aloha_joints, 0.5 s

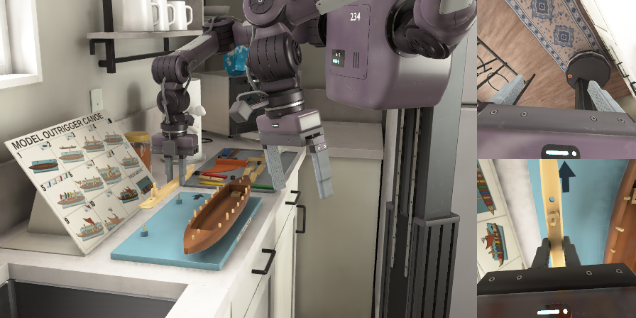R joints 84 43 -101 91 -75 -5 82, 498 -214 92, 0 0 -100, -83 56 0, 22. L joints 132 50 -141 105 -81 22 144, 426 350 232, -18 12 -98, 19 -97 -16, 110. Torso joints 890. Base. Camera 803 1086 487, -33 -91 -25, -94 34 0
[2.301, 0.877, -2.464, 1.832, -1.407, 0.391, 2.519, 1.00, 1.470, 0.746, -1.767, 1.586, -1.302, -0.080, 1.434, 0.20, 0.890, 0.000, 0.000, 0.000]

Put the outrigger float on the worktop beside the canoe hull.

[2.300, 0.878, -2.464, 1.834, -1.406, 0.390, 2.520, 1.00, 1.472, 0.600, -1.825, 1.432, -1.246, -0.042, 1.425, 0.00, 0.891, 0.000, 0.000, 0.000]
